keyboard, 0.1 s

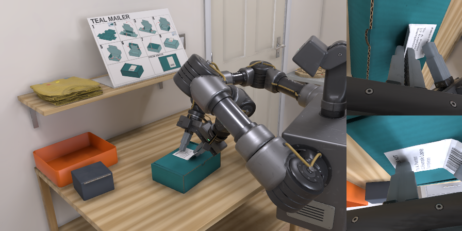R 3 625 1219, -43 81 -40, 73 5 -68, 0. L 59 615 1159, -50 75 44, -57 -67 49, 3. Camera 714, -2 37 93, 100 6 0

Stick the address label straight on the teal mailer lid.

R> f1 L> z8
